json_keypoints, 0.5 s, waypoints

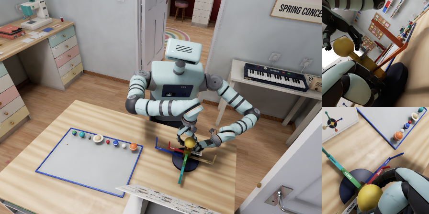R 556 7 154, 22 54 -81, -30 -76 -58, 57, tips 13 4 105, 20 74 106, 5 74 106. L 536 59 28, 22 -51 -83, -32 77 -55, 0, tips 13 -41 99, 22 -41 105, 4 -40 103. Base. Camera 1120 -212 888, -74 9 -67, 6 100 7
{"right": {"points": [530.3, -57.9, 252.2, 568.0, 36.0, 176.9, 544.5, -22.4, 132.0], "thumb": [12.9, 4.2, 104.5], "index": [20.4, 73.9, 105.6], "middle": [5.2, 74.3, 105.7]}, "left": {"points": [509.5, 119.7, 127.8, 532.8, 66.3, 22.3, 539.2, 50.9, 33.4], "thumb": [12.8, -40.7, 98.8], "index": [21.8, -41.1, 105.0], "middle": [3.9, -39.9, 103.2]}, "base": [0.0, 0.0, 0.000]}

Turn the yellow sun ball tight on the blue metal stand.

{"right": {"points": [524.4, -53.4, 250.6, 570.6, 30.6, 171.5, 545.2, -15.7, 134.0], "thumb": [12.0, 7.6, 104.5], "index": [20.3, 65.8, 105.6], "middle": [5.2, 65.3, 105.7]}, "left": {"points": [511.5, 118.9, 119.2, 533.7, 66.0, 13.3, 540.2, 50.6, 24.2], "thumb": [9.1, -36.6, 99.7], "index": [21.6, -39.9, 104.5], "middle": [4.0, -41.3, 105.0]}}
